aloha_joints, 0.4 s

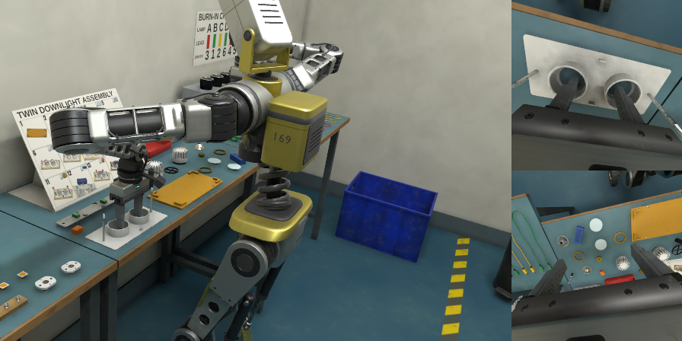R joints 46 106 -34 127 -74 94 -153, 276 -399 269, 0 0 -100, 0 100 0, 110. L joints 84 47 -119 125 -114 66 -98, 312 174 27, 1 0 -100, 2 100 0, 62. Torso joints 439. Base. Camera -421 1150 713, 33 -86 -38, -90 -41 13
[1.466, 0.829, -2.070, 2.174, -1.991, 1.149, -1.710, 0.56, 0.803, 1.848, -0.598, 2.210, -1.283, 1.633, -2.674, 1.00, 0.439, 0.000, 0.000, 0.000]

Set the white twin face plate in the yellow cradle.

[1.458, 0.826, -2.073, 2.167, -2.000, 1.143, -1.709, 0.20, 0.802, 1.848, -0.598, 2.210, -1.283, 1.633, -2.674, 1.00, 0.439, 0.000, 0.000, 0.000]
